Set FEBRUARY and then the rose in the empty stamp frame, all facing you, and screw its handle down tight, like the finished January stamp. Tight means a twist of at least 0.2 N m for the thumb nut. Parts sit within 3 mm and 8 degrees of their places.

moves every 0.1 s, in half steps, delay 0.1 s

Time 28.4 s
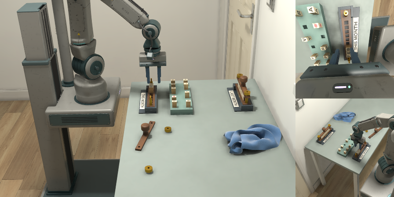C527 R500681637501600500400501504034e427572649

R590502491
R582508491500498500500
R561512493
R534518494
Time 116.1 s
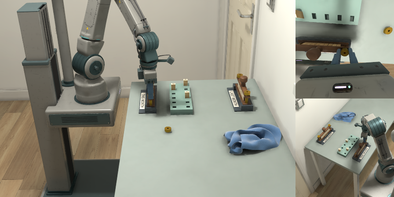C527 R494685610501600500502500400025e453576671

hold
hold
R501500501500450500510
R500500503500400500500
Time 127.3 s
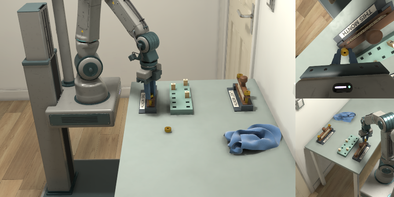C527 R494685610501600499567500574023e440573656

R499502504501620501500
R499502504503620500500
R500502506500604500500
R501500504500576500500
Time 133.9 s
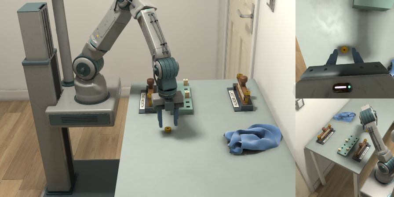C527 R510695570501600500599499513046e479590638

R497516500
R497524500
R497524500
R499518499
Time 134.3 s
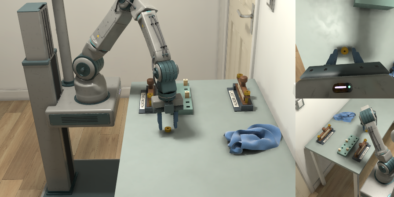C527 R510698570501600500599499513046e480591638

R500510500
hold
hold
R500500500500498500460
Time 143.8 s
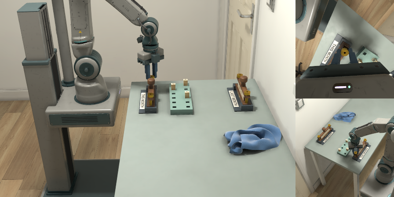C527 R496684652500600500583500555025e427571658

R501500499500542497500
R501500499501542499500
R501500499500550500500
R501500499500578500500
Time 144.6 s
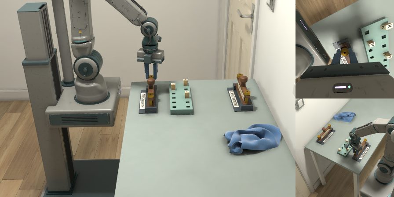C527 R496684652501600500590499456025e426571659

R500500500500620500500
R500500500500580500500
hold
hold
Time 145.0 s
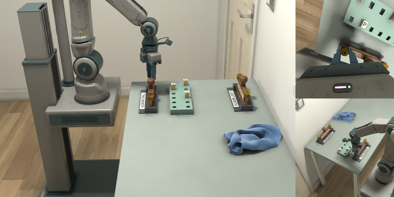C527 R496684652501600500542500409025e427571659

hold
R500502500500450500510
R500502500501400499509
R500500500501372499500
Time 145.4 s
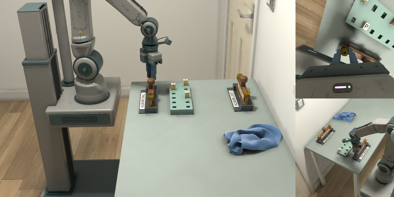C527 R496684652501600500560499420035e427571659

R500500500500372500500
R500500500500372500500
R500500500500372500500
R500498500500370500500
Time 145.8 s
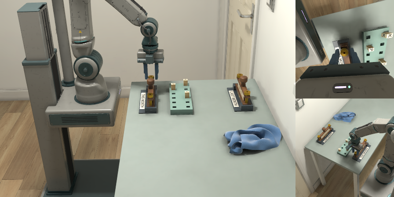C527 R496684652501600500600499496034e427571659

R500500500500370500500
R500500500500370500500
R500500500500372500500
R500500500500372500500
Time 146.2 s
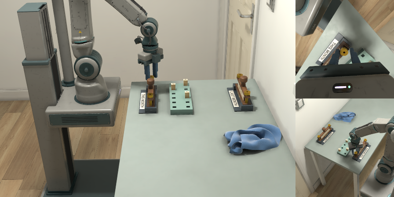C527 R496684652501600500565499576034e426571658

R501500499500372500500
R501500499500370500500
R500500500500370500500
R500500500500372500500
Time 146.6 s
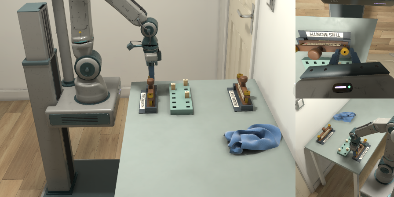C527 R496684652501600500480500598034e426571658

R500500500500372500500
R500500500500372500500
R500500500500370500500
R500500500500370500500
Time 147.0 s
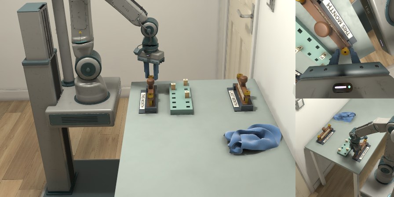C527 R496684652501600500411500546034e427571657

R500500500500372500500
R500500500500372500500
R500500500500372500500
R499500499501372499500
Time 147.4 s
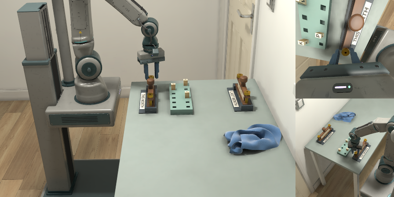C527 R496684652500600500409500459034e427571657

R497500500501380499500
R499500501500420500500
R500500500500466500500
R501500499
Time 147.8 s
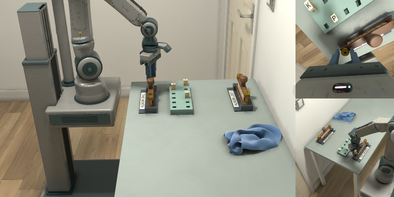C527 R496684652501600500455500411034e426571656

hold
hold
R500500500500550500466
R500500500500600500500
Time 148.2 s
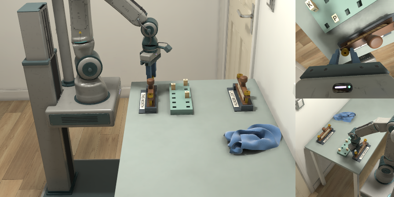C527 R496684652501600500454501411034e426571656

R500500500500628500500
R501500501500628500500
R501500501500628500500
R501500501500630500500
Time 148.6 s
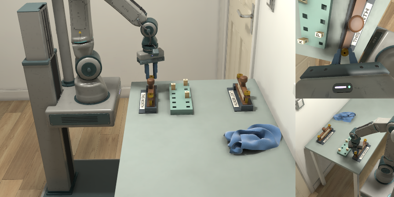C527 R496684652501600500403501477023e426571657

R501500501500630500500
R501500501500630500500
R501500501500628500500
R503500503500628500500
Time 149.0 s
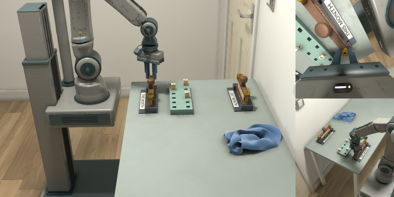C527 R496684652500600500422500562023e426571657

R504500501501628499500
R503500500501630499500
R503500500500630497500
R503500500499624499500
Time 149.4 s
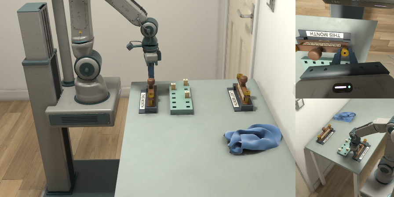C527 R496684652500600500500500600023e427571658

R503500500500596500500
R503500500501564499500
R501500499501546499500
R501500499501542499500
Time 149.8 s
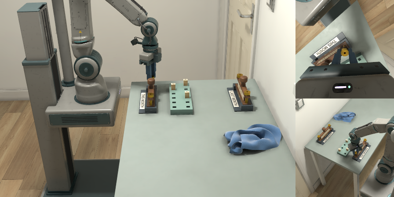C527 R496684652500600500557500582023e427571658

R501500499501542499500
R503500500501542499500
R503500500501544499500
R503500500500544500500
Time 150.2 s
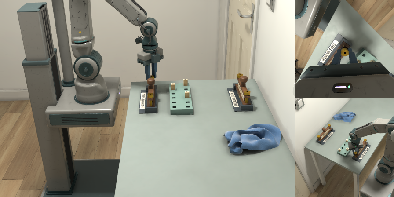C527 R496684652501600500579500562023e426571659

R501500499501542499500
R501500499501542499500
R501500499501542499500
R501500499500548500500
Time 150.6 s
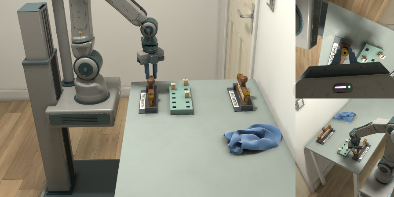C527 R496684652501600500594500535023e427571659

R501500499500576500500
R501500499500606500500
R501502499500624500500
R501502499501628499500
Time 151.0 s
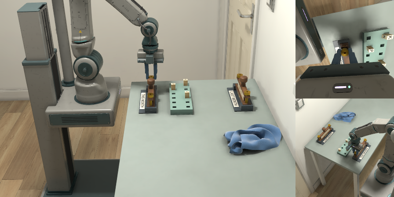C527 R496684652500600500597500478023e427571659

R500500500501630499500
R500500500500620500500
R500500500500578500500
R500500500500532500500
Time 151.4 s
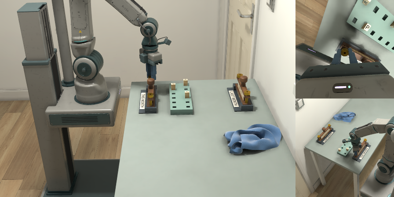C527 R496684652501600500548500412023e427571660

hold
hold
R500500500500450500511
R500500500500400500500
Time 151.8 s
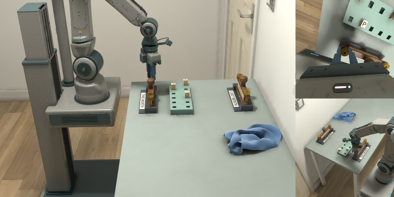C527 R496684652501600500543499410023e427571660

R500500500500374500500
R500500500500372500500
R500500500500372500500
R500500500500370500500
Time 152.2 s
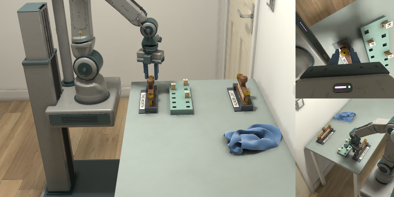C527 R496684652501600500597499475034e427571659

R500500500500372500500
R500500500500372500500
R500500500500372500500
R500500500500370500500
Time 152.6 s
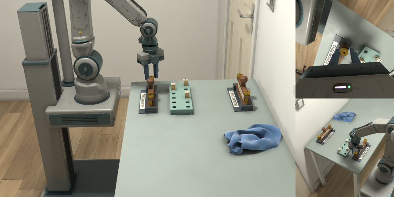C527 R496684652501600500580499560034e426571659

R500500500500370500500
R500500500500370500500
R500500500500372500500
R500500500500372500500
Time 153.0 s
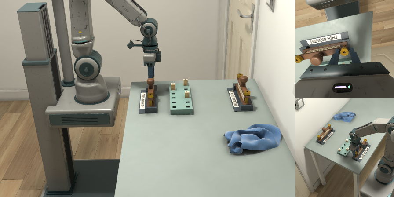C527 R496684652501600501503499600034e427571658

R500500500500372500500
R500500500499370499500
R500500500499370499500
R500500500500372500500
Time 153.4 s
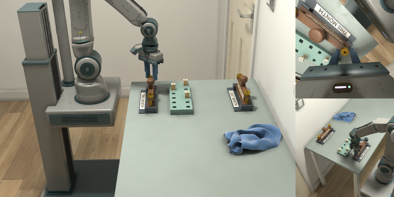C527 R496684652501600500423501564034e427571658

R501500499500372500500
R501500499500372500500
R499500499500370500500
R500500500500370500500
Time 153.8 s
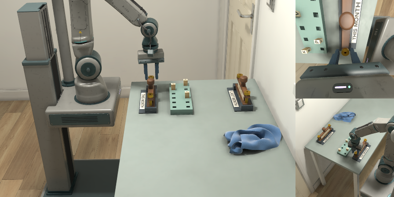C527 R496684652501600500402501481034e427571657

R500500500500372500500
R500498500500380500500e497500489
R500498500500422500500
R500500500500466500500
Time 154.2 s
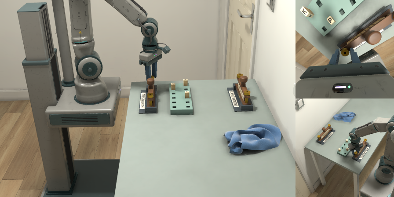C527 R496684652500600500450500413034e427571656

hold
hold
hold
R500500500500550500466
R500500500500600500500
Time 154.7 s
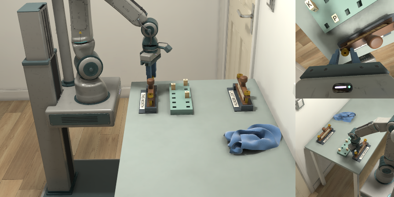C527 R496684652500600500456500410034e427571655

R500500500500628500500
R501500501500630500500
R501500501500630500500
R501500501500628500500
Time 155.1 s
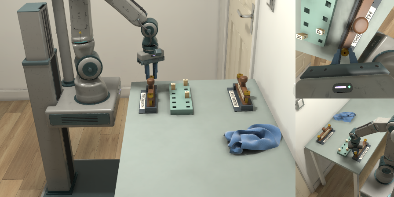C527 R496684652500600500406500467025e427571656

R501500501499628499500
R501500501499630499500
R501500501500630497500
R501500501501628499500
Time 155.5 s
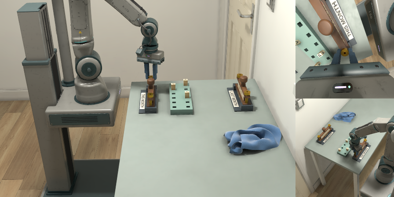C527 R496684652500600500415500553025e427571657

R503500500501628499500
R503500500500630500500
R503500500500630500500
R501500501500628500500
